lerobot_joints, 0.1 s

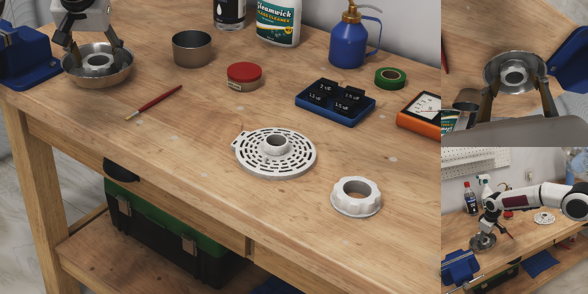R joints -29 67 43 3 47 -7, 728 407 45, 33 23 -92, -57 82 0, 73. Camera -15 -525 685, 62 51 -60, 63 -78 0
{"j1.pos": -29.1, "j2.pos": 66.9, "j3.pos": 42.6, "j4.pos": 3.3, "j5.pos": 47.1, "j6.pos": -7.4, "grip.pos": 51}

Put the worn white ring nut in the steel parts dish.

{"j1.pos": -29.2, "j2.pos": 67.0, "j3.pos": 42.7, "j4.pos": 3.2, "j5.pos": 47.0, "j6.pos": -7.1, "grip.pos": 60}
